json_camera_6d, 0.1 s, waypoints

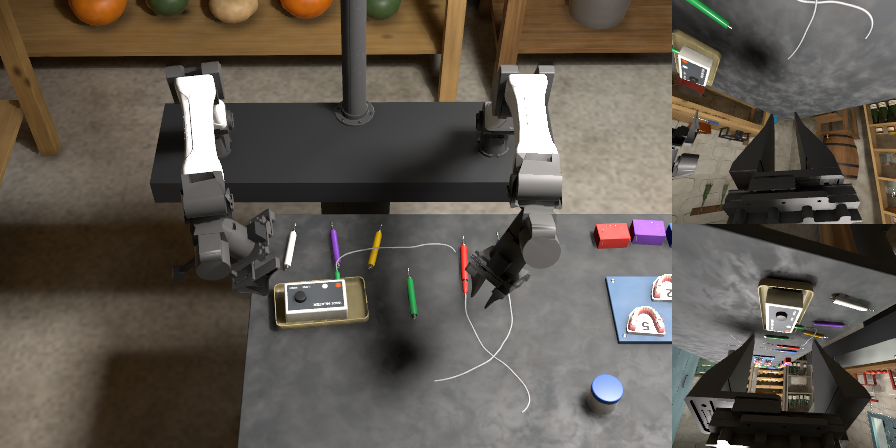R -139 94 1680, 64 41 66, -12 -79 61, 75. L 250 126 1550, -49 77 41, 73 62 -29, 27. Camera 1496, -2 -62 -78
{"right": {"position": [-0.139, 0.094, 1.680], "rotation": [-0.762, 0.465, 0.450, -0.122, -0.786, 0.606], "gripper": 0.075}, "left": {"position": [0.250, 0.126, 1.550], "rotation": [0.476, -0.156, 0.866, 0.730, 0.619, -0.289], "gripper": 0.027}}

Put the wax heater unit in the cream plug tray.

{"right": {"position": [-0.141, 0.093, 1.679], "rotation": [-0.760, 0.470, 0.448, -0.127, -0.784, 0.608], "gripper": 0.075}, "left": {"position": [0.250, 0.125, 1.550], "rotation": [0.477, -0.153, 0.866, 0.729, 0.619, -0.292], "gripper": 0.027}}
